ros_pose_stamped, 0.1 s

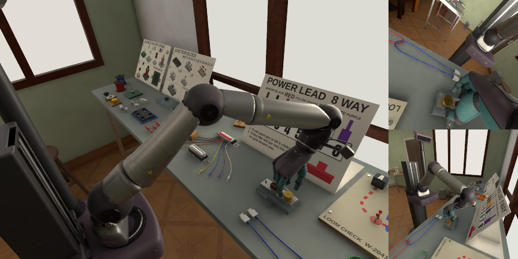R 527 -186 67, 0 0 -100, -99 17 0, 24, tips 15 19 124, 15 74 125, 6 43 74, -10 40 66, -21 39 60. Base. Camera 70 -522 650, 38 75 -53, 85 -52 -12
pose: {position: {x: 0.5268, y: -0.1855, z: 0.0666}, orientation: {x: 0.645, y: -0.765, z: 0.001, w: 0.002}}
gripper: {position: 0.0245}
thumb: {thumb_x: 0.0147, thumb_y: 0.0193, thumb_z: 0.1244}
index: {index_x: 0.0149, index_y: 0.0742, index_z: 0.1251}
middle: {middle_x: 0.0061, middle_y: 0.0434, middle_z: 0.0742}
ring: {ring_x: -0.0099, ring_y: 0.0403, ring_z: 0.0663}
little: {little_x: -0.0209, little_y: 0.0390, little_z: 0.0598}
base: {forward: 0.0000, left: 0.0000, turn_left: 0.000}

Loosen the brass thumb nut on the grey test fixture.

pose: {position: {x: 0.5267, y: -0.1856, z: 0.0638}, orientation: {x: 0.645, y: -0.764, z: 0.002, w: 0.001}}
gripper: {position: 0.0223}
thumb: {thumb_x: 0.0147, thumb_y: 0.0223, thumb_z: 0.1244}
index: {index_x: 0.0148, index_y: 0.0722, index_z: 0.1251}
middle: {middle_x: 0.0061, middle_y: 0.0434, middle_z: 0.0748}
ring: {ring_x: -0.0097, ring_y: 0.0404, ring_z: 0.0667}
little: {little_x: -0.0205, little_y: 0.0390, little_z: 0.0598}
base: {forward: -0.0001, left: -0.0001, turn_left: 0.000}
